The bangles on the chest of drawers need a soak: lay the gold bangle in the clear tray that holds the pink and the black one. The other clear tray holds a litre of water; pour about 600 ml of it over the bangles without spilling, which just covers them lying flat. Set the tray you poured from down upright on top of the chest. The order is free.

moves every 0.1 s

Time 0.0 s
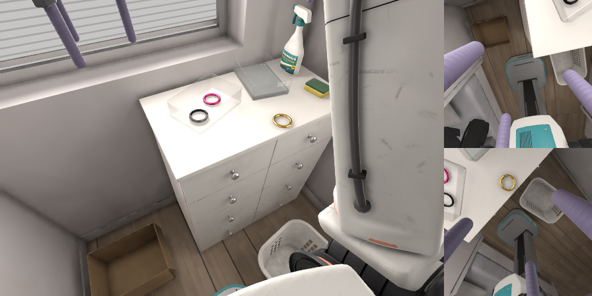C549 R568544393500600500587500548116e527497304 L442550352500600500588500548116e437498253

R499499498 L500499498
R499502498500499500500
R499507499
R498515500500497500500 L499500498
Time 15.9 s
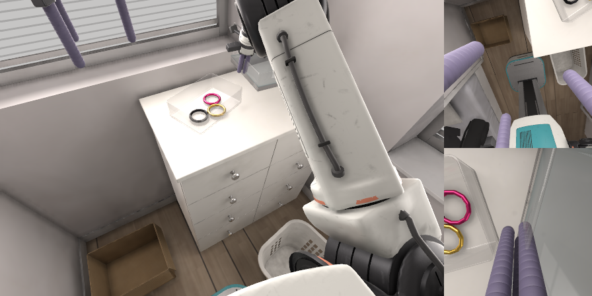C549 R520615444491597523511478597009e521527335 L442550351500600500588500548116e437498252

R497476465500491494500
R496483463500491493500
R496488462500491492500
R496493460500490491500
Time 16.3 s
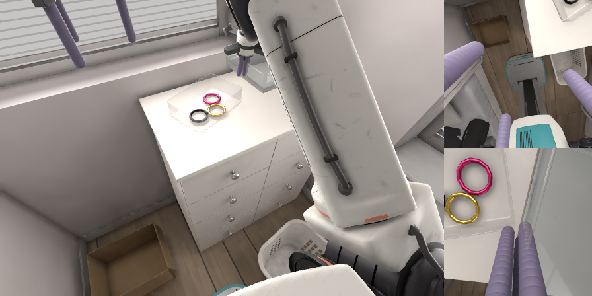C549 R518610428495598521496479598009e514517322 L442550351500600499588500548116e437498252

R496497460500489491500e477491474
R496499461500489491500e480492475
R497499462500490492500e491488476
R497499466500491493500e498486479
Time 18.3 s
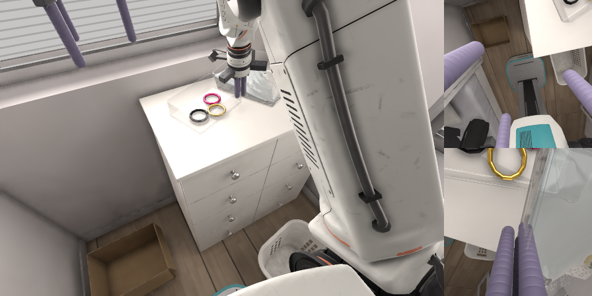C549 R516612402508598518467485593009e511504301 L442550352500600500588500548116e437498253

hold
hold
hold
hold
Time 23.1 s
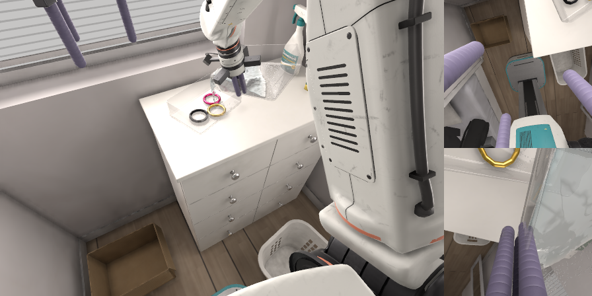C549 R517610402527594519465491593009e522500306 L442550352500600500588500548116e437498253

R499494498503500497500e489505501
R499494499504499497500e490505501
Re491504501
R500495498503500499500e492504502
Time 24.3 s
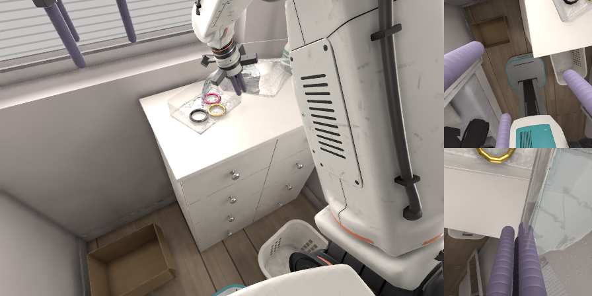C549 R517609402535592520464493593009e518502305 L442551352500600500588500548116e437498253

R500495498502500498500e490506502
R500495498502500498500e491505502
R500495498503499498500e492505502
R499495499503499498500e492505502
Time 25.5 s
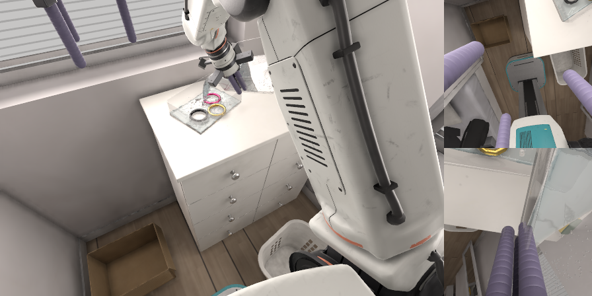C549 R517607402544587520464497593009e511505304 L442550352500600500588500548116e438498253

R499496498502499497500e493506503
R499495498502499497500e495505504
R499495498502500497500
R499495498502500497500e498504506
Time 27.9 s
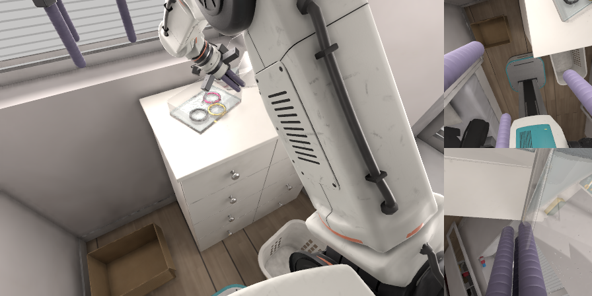C549 R516604402565572522464504593009e508509308 L442550352500600500588500548116e437498253

R499497498
hold
R500498499501500503500
R501500499500500507500
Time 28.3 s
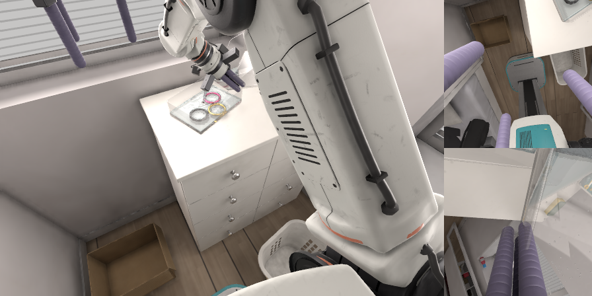C549 R516604402564574522464503593009e508509308 L442550352500600500588500548116e438498253

R502501499500500510500
R503503498501499512500
R502503498501500512500
R501502498500500511500
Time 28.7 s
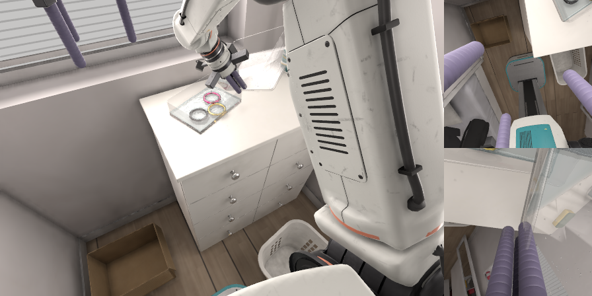C549 R517606402550584522464497593009e518504308 L442550352500600500588500548116e437498253

R500501499500500509500e514498507
R500500499501500506500
R500500499501500503500
hold
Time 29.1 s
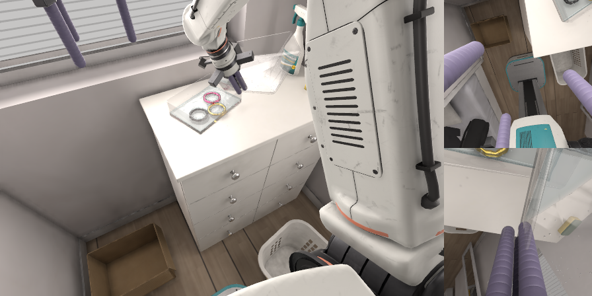C549 R517608402542588521464495593009e523502309 L442550352500600500588500548116e437498253

R499498498500500499500
hold
hold
R500498499
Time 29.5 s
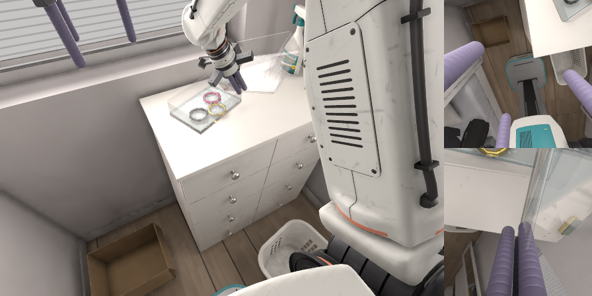C549 R517607402543588521464496593009e523502309 L442550352500600500588500548116e438498253

hold
hold
R501497499500500500500
hold
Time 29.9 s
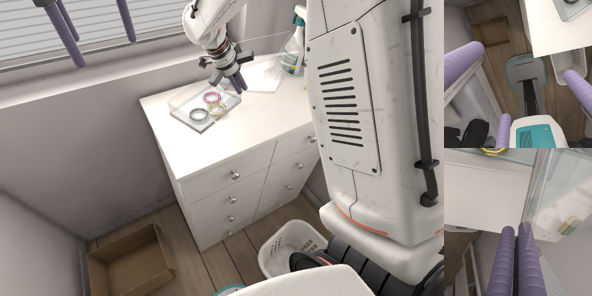C549 R518607402543588520464497593009e524502310 L442550352500600500588500548116e438498253

R500498499
hold
hold
hold
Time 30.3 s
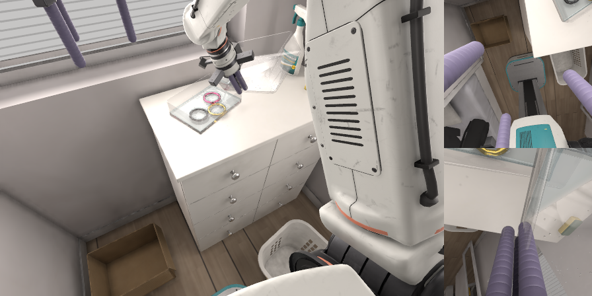C549 R518608402543588520464497593009e524502310 L442550352500600500588500548116e438498253

hold
hold
hold
hold
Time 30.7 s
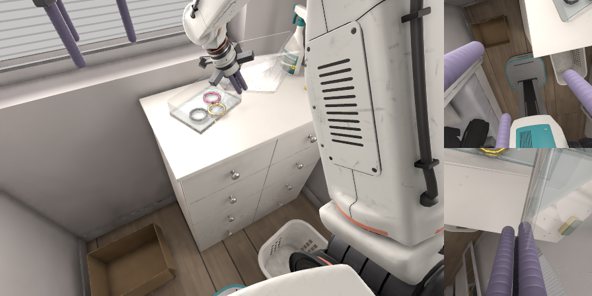C549 R518608402543588520464497593009e524502310 L442550352500600500588500548116e437498253

hold
hold
hold
hold
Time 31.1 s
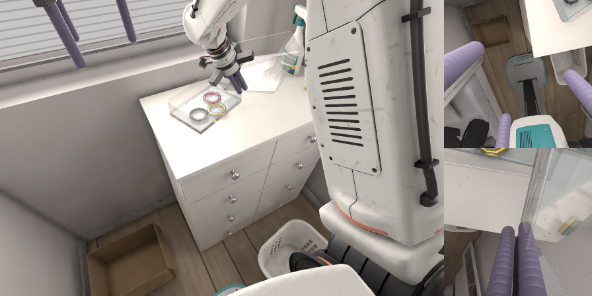C549 R518608402543588520464497593009e524502310 L442550352500600500588500548116e437498253

hold
hold
hold
hold
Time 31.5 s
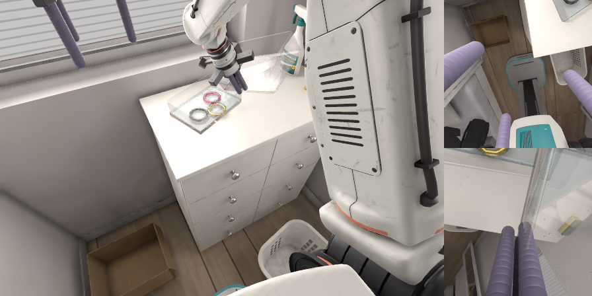C549 R518608402543588520464497593009e524502310 L442550352500600500588500548116e437498253

hold
hold
R500498501501501501500
R500498503502501502500
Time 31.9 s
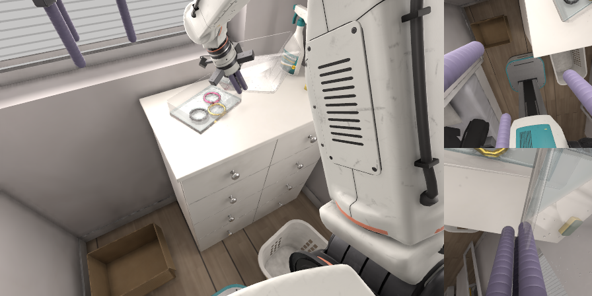C549 R518608403543588520464496593009e524502310 L442550352500600500588500548116e438498253

R501497506502502503500
R502497510502503504500
R502497515502505506500
R503497518503506507500
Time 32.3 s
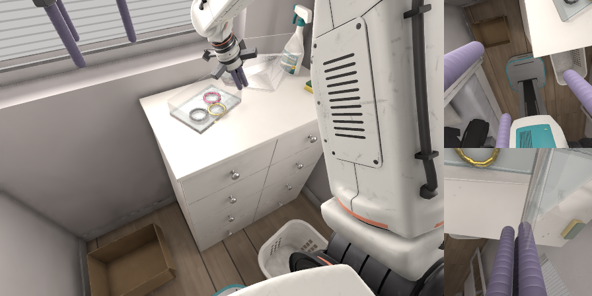C549 R518607409536591519471492595009e527503314 L442550352500600500588500548116e438498253

R503497522503506509500
R503497525503507510500
R504496527504508511500
R503496527504508511500
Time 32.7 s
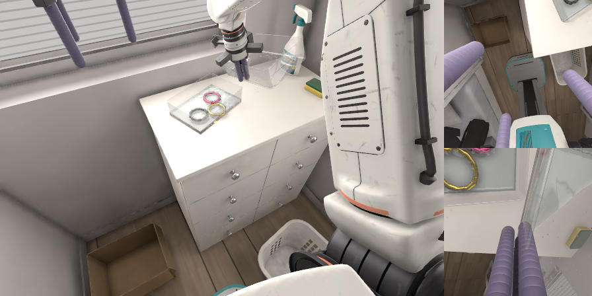C549 R520607420524595519483485597009e534507321 L442550352500600500588500548116e437498253

R503495528504508511500
R504496528504508511500
R504496528504508511500
R503496527504508511500
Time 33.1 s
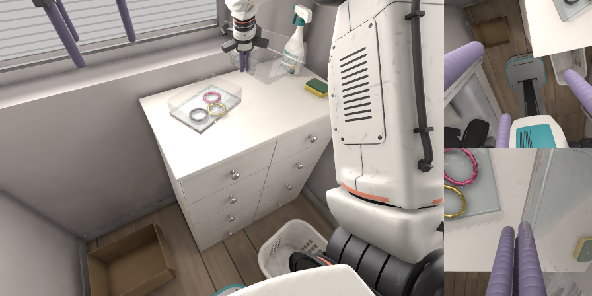C549 R521606433509598520499480598009e542512329 L442550351500600500588500548116e437498253

R502499526504508510500
R503503526503508509500
R503510524503507508500
R503516522503506507500
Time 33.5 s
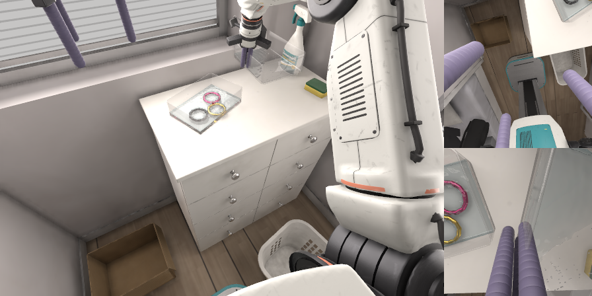C549 R523610445498597522513478597009e547520337 L442550351500600500588500548116e437498253

R503522519503505506500
R502527516503504505500
R502531512502504503500
R502532509501503501500
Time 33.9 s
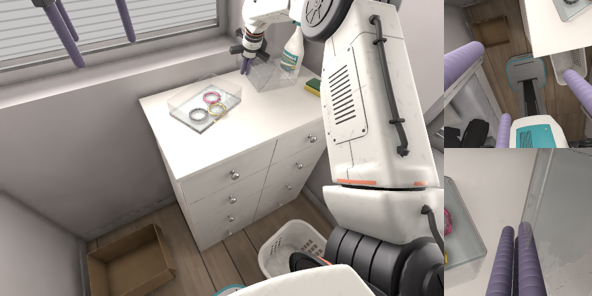C549 R524623452492597524521478595009e549530343 L442550351500600500588500548116e437498253

R501529507501502500500
R500525505502501500500
R500518502502501500500
R501512500
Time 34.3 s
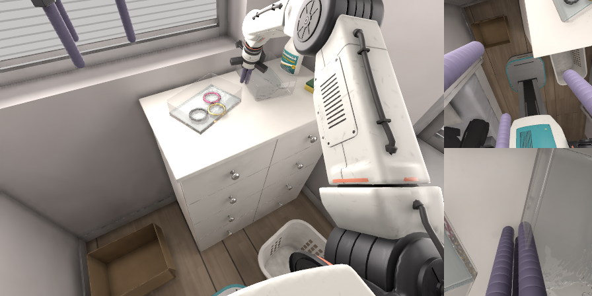C549 R524634455491596525523477595009e548538347 L442550351500600500588500548116e437498252

R500506499
R500503498
R500501498500500499500
hold
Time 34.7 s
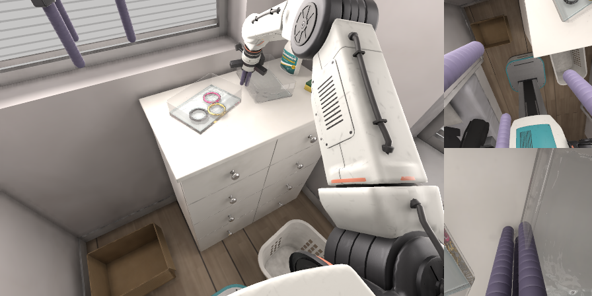C549 R524637455492597525523477595009e548539348 L442550351500600500588500548116e437498253

hold
hold
hold
hold
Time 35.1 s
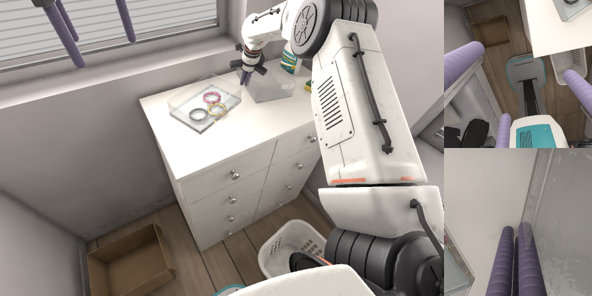C549 R524637455492597525523477595009e548540348 L442550351500600500588500548116e437498253

hold
hold
hold
hold
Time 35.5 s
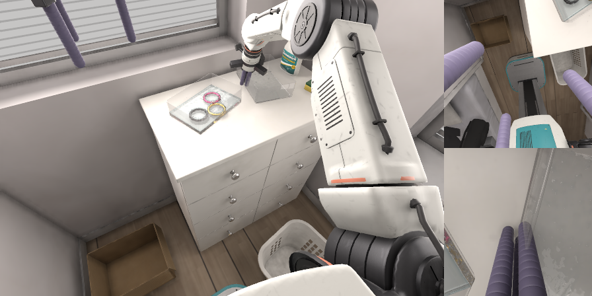C549 R524637455492597525523477595009e548540348 L442550351500600500588500548116e437498253

R499499498500500500535
hold
R500499498
hold
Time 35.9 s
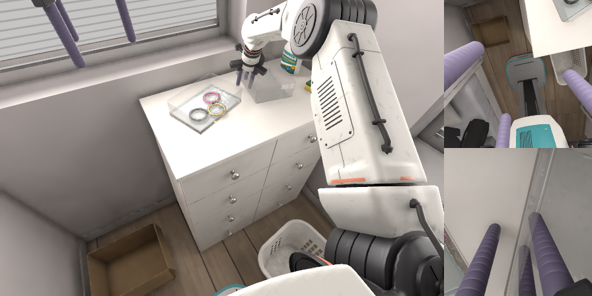C549 R524637455492597525523478595044e548540348 L442550351500600500588500548116e437498253

hold
hold
R499496498
R499491498
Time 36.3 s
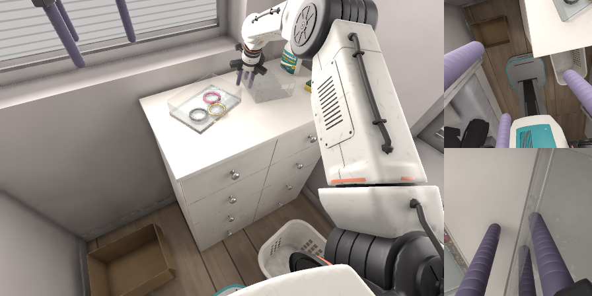C549 R524636455492597525523478595044e548540348 L442550351500600500588500548116e437498253

R500482498
R500469498
R500460495500500500503
R501453490
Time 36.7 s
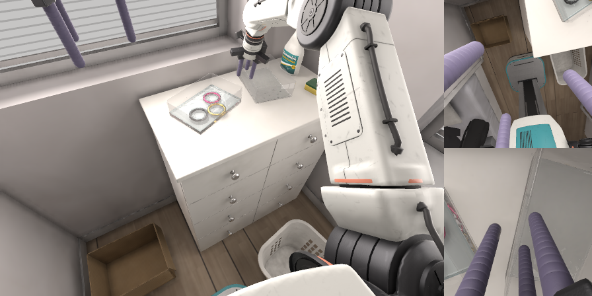C549 R525622454492597525523477595045e549534345 L442550351500600500588500548116e437498253

R502453483500500500538
R503455474e504467479
R504461467500500500540
R504468465499500500534
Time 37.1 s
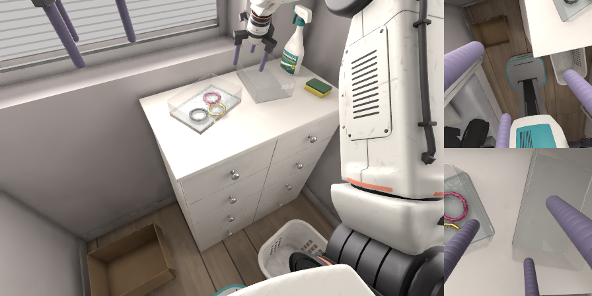C549 R526604444492596526523477594112e552518335 L442550351500600500588500548116e437498253

R504476469
R503485478
R501491487
R500496494
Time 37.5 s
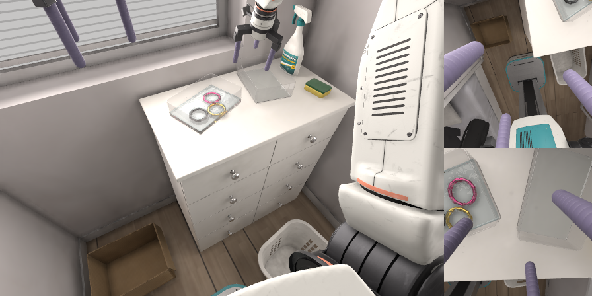C549 R527599436492596525523477595116e555510327 L442550352500600500588500548116e437498253

hold
hold
hold
hold
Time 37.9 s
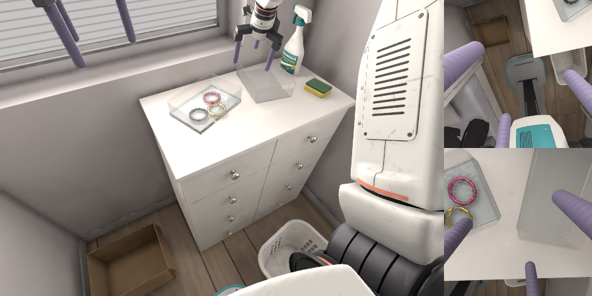C549 R527599436492597525523478595116e555510327 L442550352500600500588500548116e437498253

hold
R498498497
hold
hold
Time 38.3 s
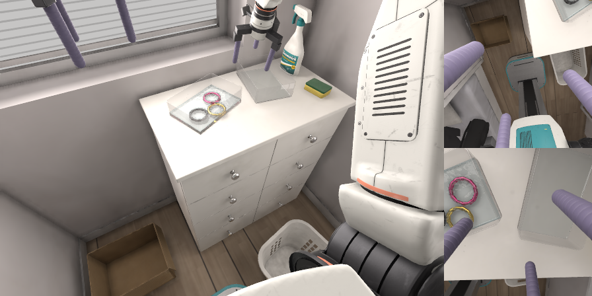C549 R527599435492597524523478595116e555509327 L442550352500600500588500548116e437498253

hold
hold
hold
hold
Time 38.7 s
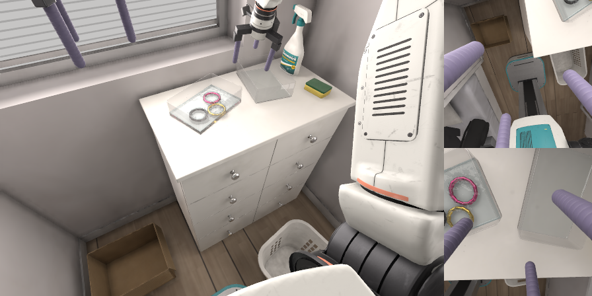C549 R527599435492597525523478595116e555509327 L442550352500600500588500548116e437498253

hold
hold
hold
hold
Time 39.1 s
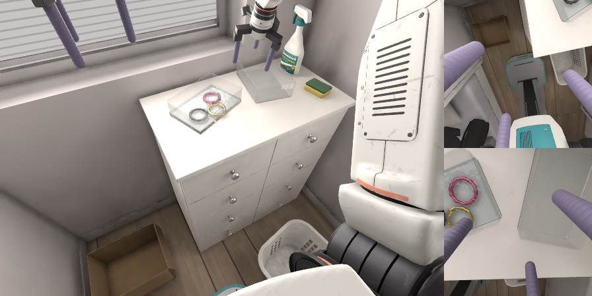C549 R527599435492597525523478595116e555509327 L442550352500600500588500548116e437498253

hold
hold
hold
hold
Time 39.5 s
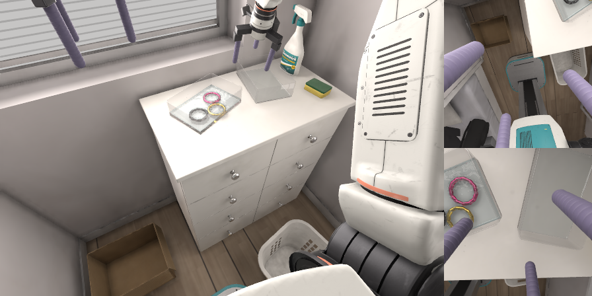C549 R527599435492597525523478595116e555509327 L442550352500600500588500548116e437498253

hold
hold
hold
hold
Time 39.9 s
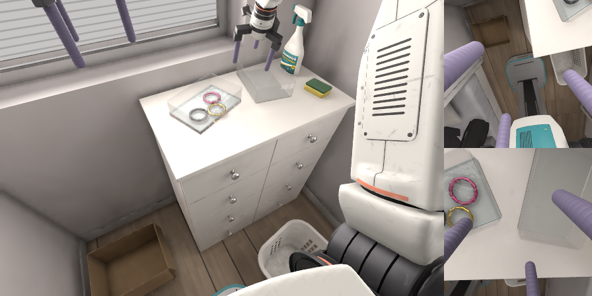C549 R527599435492597525523478595116e555509327 L442550352500600500588500548116e437498253

hold
hold
hold
hold
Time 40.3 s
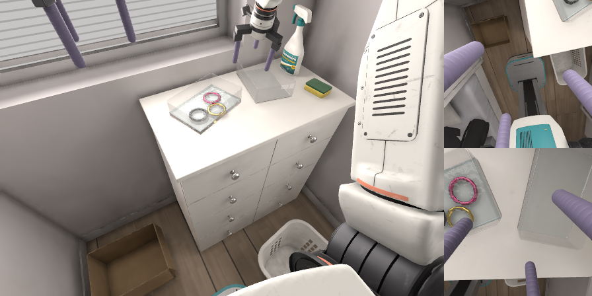C549 R527599435492597525523478595116e555509327 L442550352500600500588500548116e437498253

hold
hold
hold
hold
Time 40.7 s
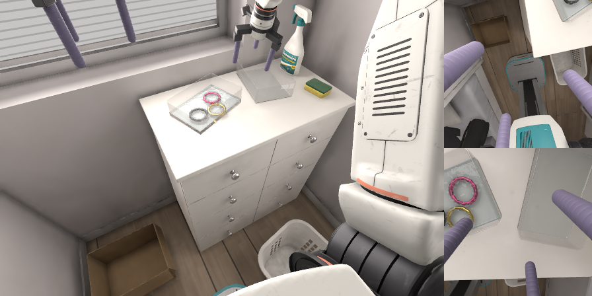C549 R527599435492597525523478595116e555509327 L442550352500600500588500548116e437498253

hold
hold
hold
hold
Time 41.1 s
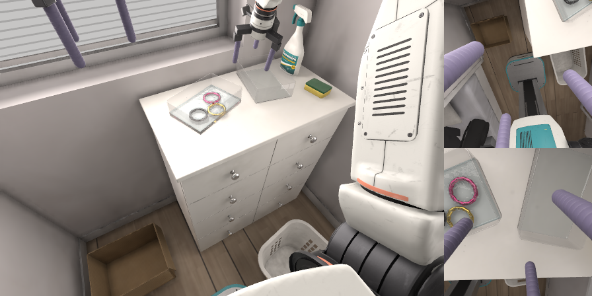C549 R527599435492597525523478595116e555509327 L442550352500600500588500548116e437498253

hold
hold
hold
hold
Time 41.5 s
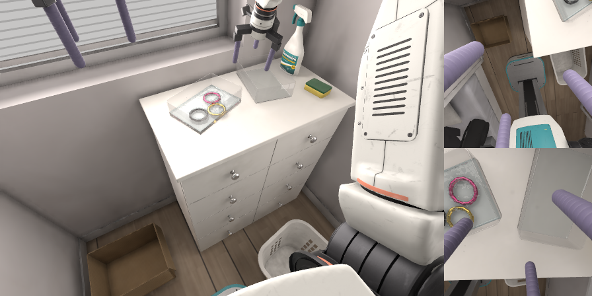C549 R527599435492597525523478595116e555509327 L442550352500600500588500548116e437498253

hold
hold
hold
hold
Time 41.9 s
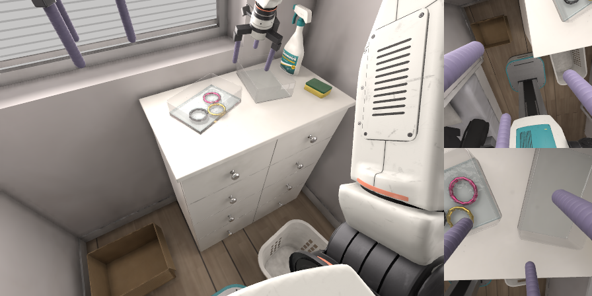C549 R527599435492597525523478595116e555509327 L442550352500600500588500548116e437498253

hold
hold
hold
hold
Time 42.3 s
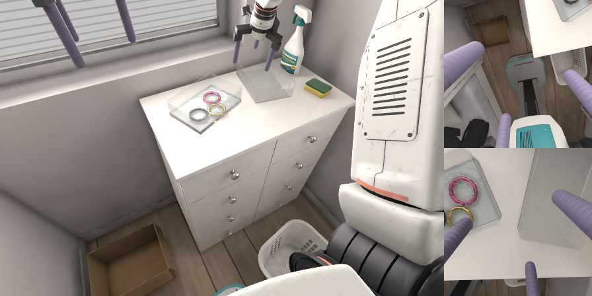C549 R527599435492597525523478595116e555509327 L442550352500600500588500548116e437498253

hold
hold
hold
hold
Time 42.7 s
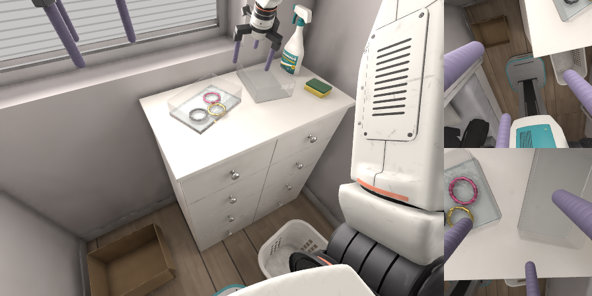C549 R527599435492597525523478595116e555509327 L442550352500600500588500548116e437498253

hold
hold
hold
hold
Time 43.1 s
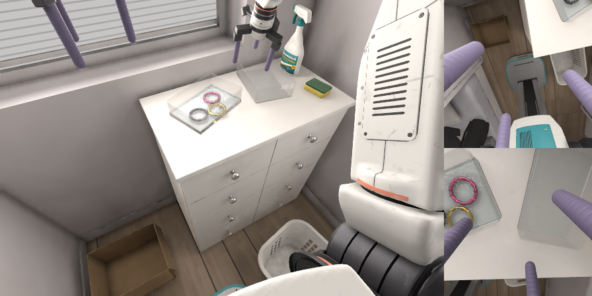C549 R527599435492597525523478595116e555509327 L442550352500600500588500548116e437498253

hold
hold
hold
hold
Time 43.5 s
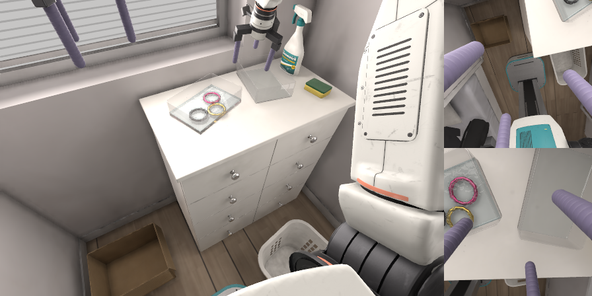C549 R527599435492597525523478595116e555509327 L442550352500600500588500548116e437498253

hold
hold
hold
hold
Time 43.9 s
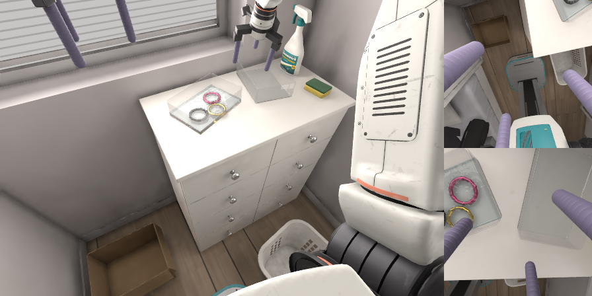C549 R527599435492597525523478595116e555509327 L442550352500600500588500548116e437498253

hold
hold
hold
hold
